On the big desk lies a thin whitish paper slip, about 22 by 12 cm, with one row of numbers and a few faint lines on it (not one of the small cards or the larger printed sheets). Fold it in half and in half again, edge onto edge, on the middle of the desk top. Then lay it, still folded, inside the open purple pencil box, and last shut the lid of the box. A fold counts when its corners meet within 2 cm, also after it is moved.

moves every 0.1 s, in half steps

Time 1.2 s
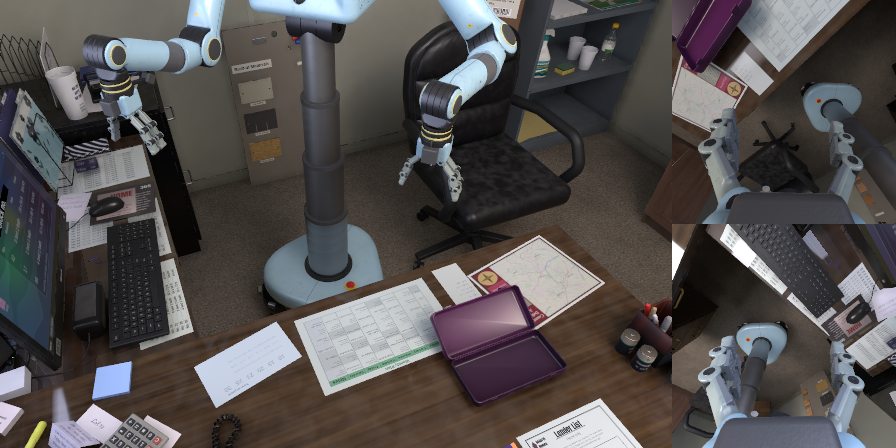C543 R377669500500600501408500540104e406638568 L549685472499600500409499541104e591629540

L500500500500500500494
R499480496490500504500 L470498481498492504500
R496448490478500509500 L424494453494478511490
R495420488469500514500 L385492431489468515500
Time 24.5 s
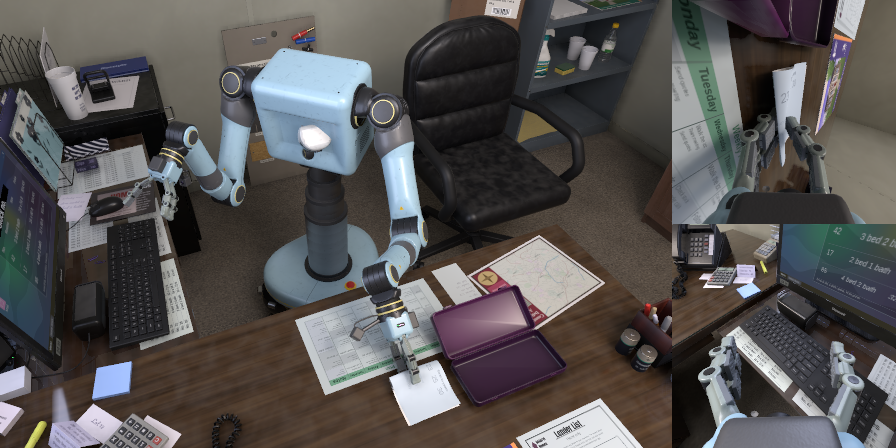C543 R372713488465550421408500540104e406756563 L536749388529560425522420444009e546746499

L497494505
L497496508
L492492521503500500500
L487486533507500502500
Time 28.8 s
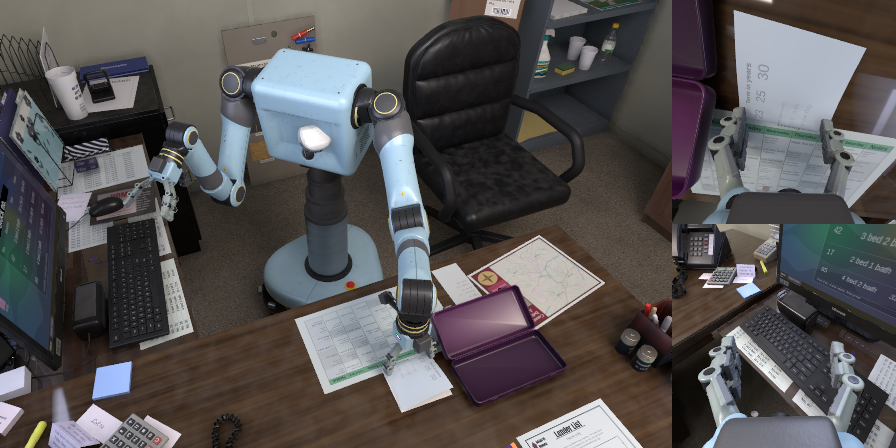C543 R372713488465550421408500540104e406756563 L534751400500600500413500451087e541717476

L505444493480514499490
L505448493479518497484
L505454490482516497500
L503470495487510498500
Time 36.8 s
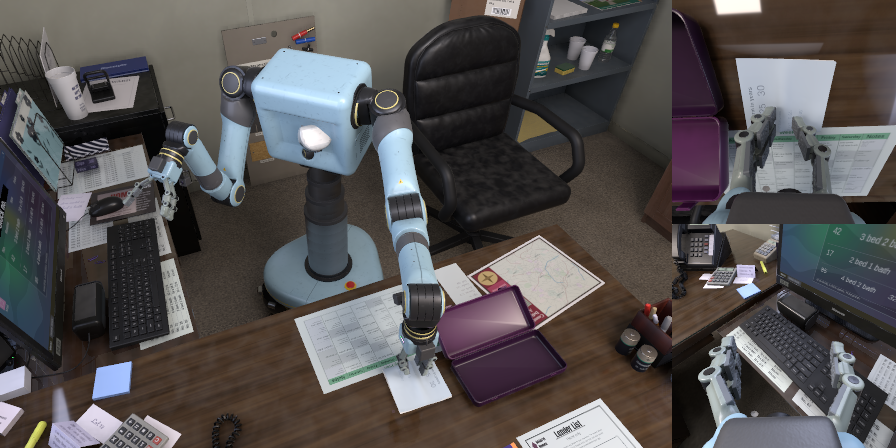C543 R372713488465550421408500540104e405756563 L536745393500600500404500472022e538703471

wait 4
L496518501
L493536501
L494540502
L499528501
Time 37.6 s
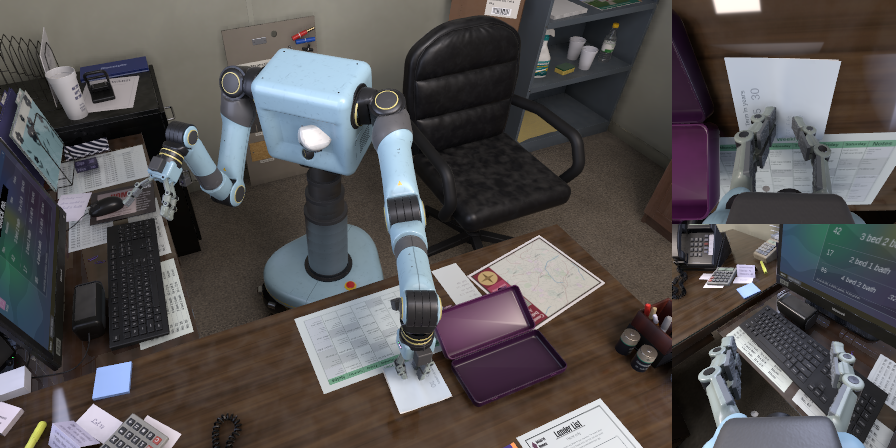C543 R372713488465550421408500540104e405756563 L535751393500600500404500472022e537705472

hold
L501514501500500500496
hold
hold
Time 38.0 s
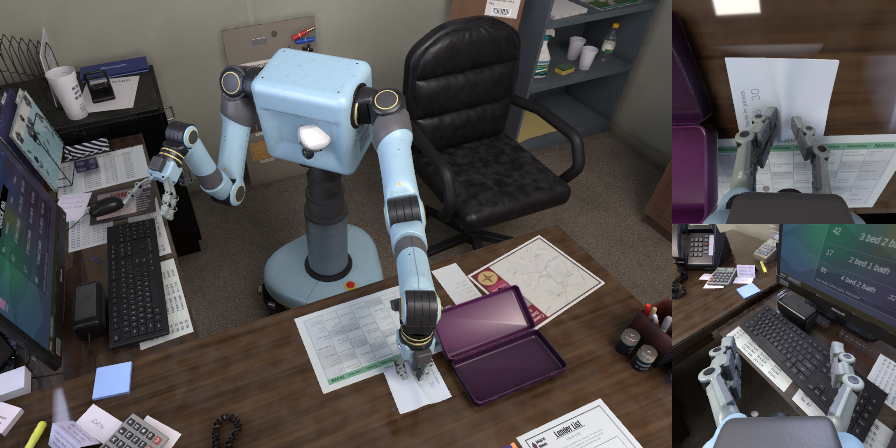C543 R372713488465550421408500540104e405756563 L535751393500600499404500472020e537706472

L500514500501500501497
hold
hold
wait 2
L501502501
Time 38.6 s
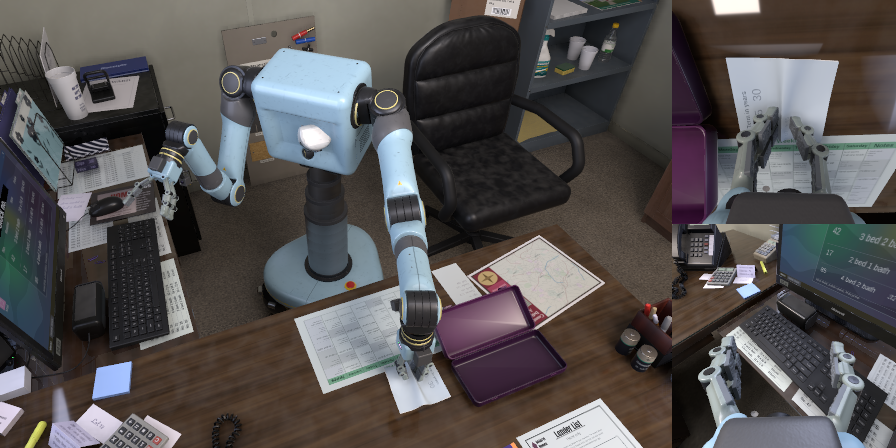C543 R372713488465550421408500540104e405756563 L535751393500600499404499472016e537705472

L501490501
L501476501
L500466500500500500522
L503466495
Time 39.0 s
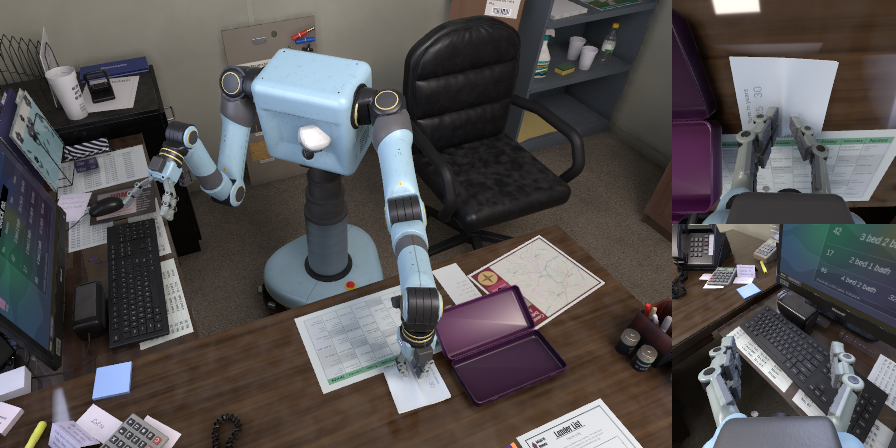C543 R372713488465550421408500540104e405756563 L535747393500600500404500472018e537704471

L506474489500500500540
L508486491
L504496496500500500532
L501502499
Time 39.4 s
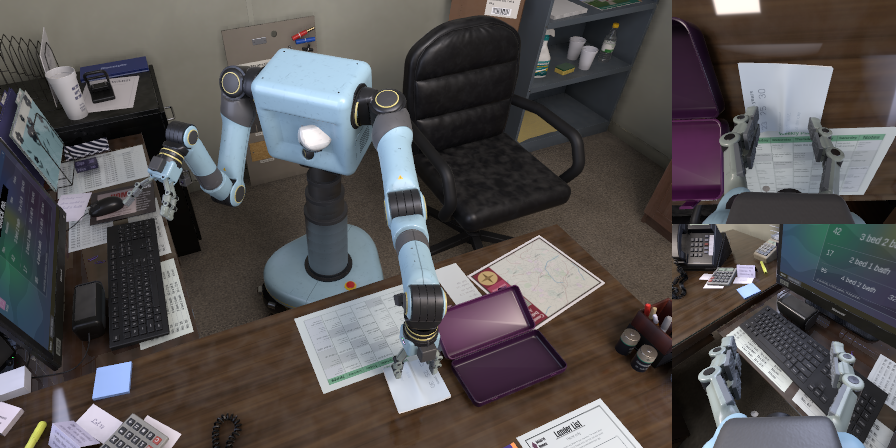C543 R372713488465550421408500540104e405756563 L536744391499600500404500472070e537699470

L500502500
hold
hold
hold
L499524501500502500500
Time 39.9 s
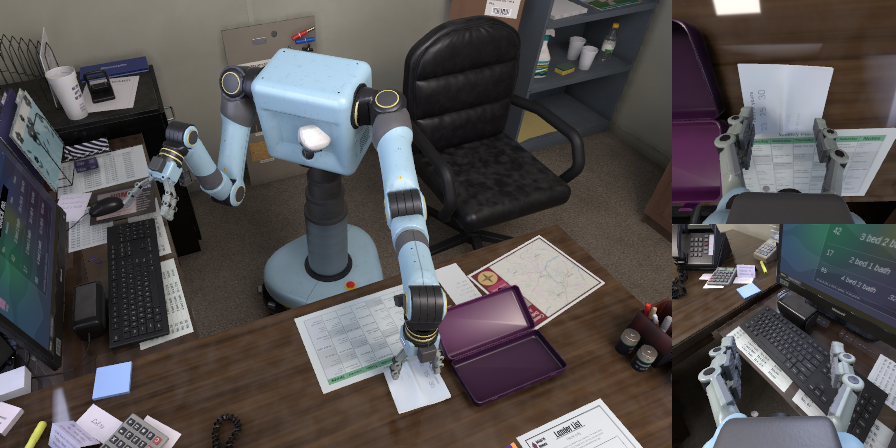C543 R372713488465550421408500540104e405756563 L536744391500600500404500472074e537699470

L497544503500504500500
L497548503500504500500
L499530501
L499514501
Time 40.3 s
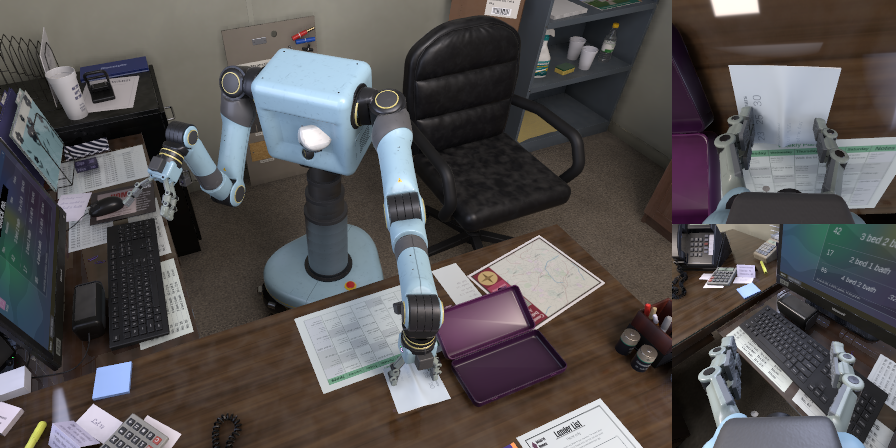C543 R372713488465550421408500540104e405756563 L536751392500600500403500475074e537702471

L500514500500500500493
L500512500
hold
hold
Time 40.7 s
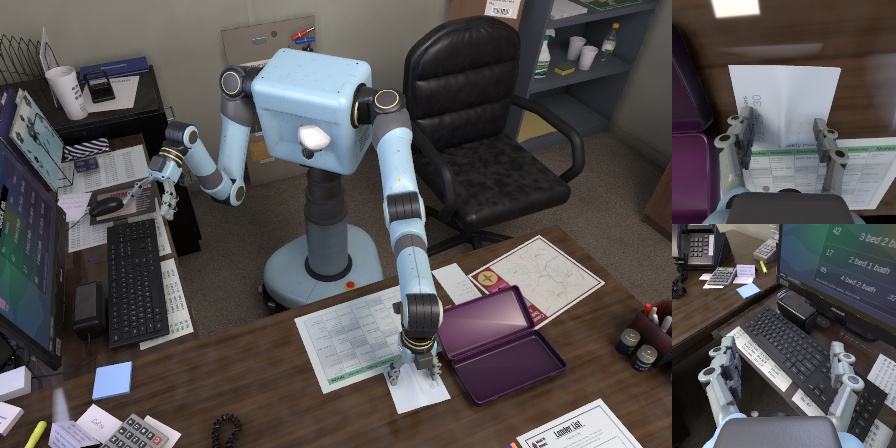C543 R372713488465550421408500540104e405756563 L536751391500600499403500475074e537702471

hold
hold
L500512500501500501492
hold
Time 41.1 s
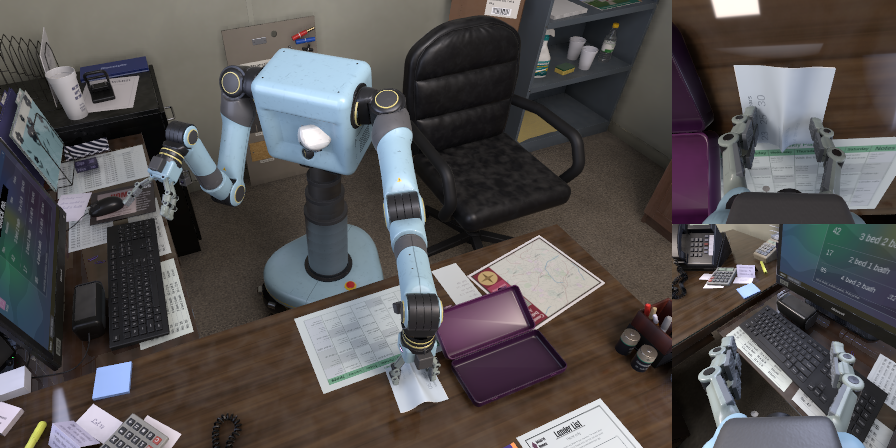C543 R372713488465550421408500540104e405756563 L536751391500600499403500475062e537701471

hold
hold
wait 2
L499512501501500501493
hold
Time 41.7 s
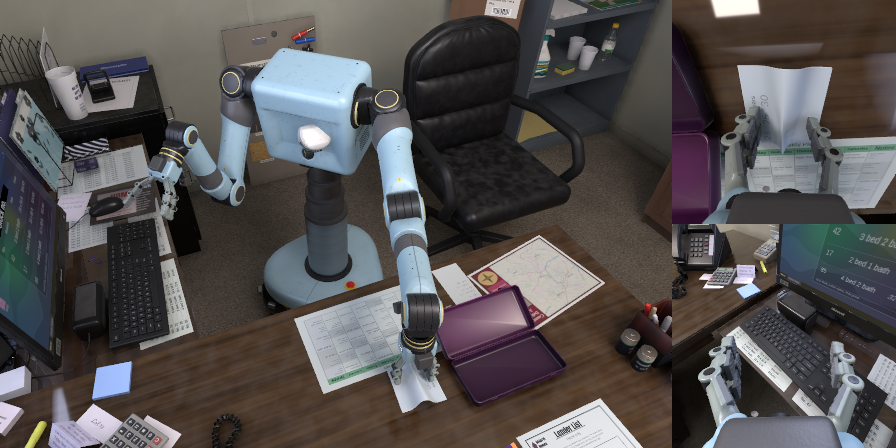C543 R372713488465550421408500540104e405756563 L535751391500600500403500475055e536701471

hold
hold
L501512501500500500493
hold
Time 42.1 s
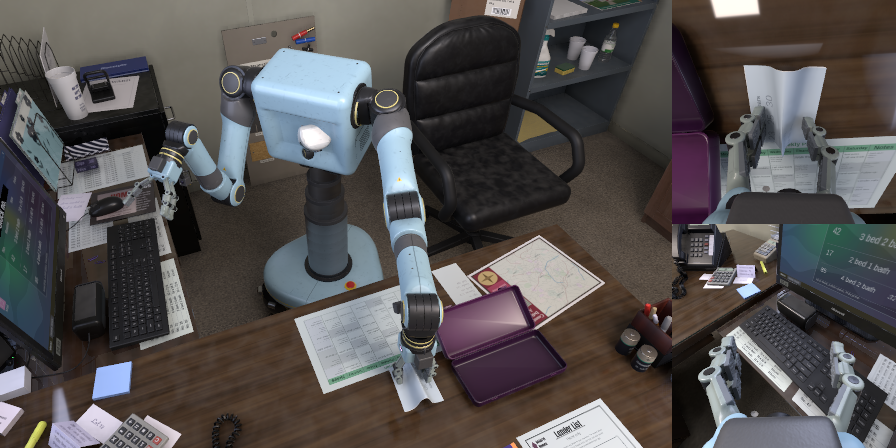C543 R372713488465550421408500540104e405756563 L535751391500600499403500475047e536701471

hold
hold
L501506501501500501495
L500496503
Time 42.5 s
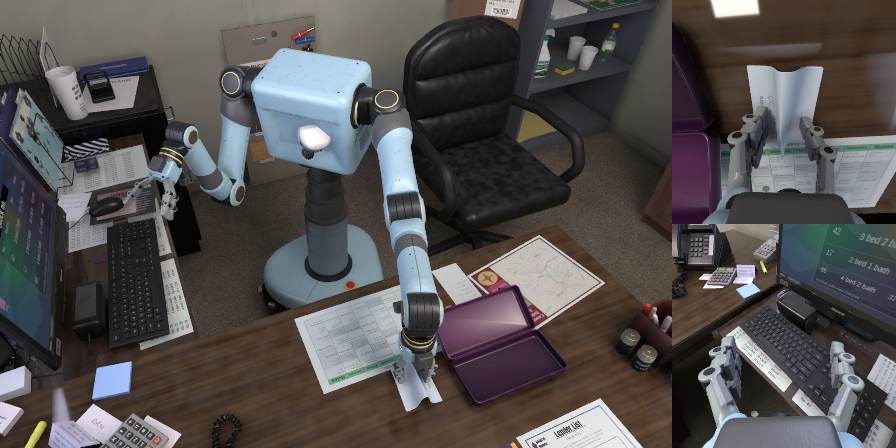C543 R372713488465550421408500540104e405756563 L535751391500600499403500475042e537702471

L500482500501500501493
L500468500
L500460500500500500490
L500472503
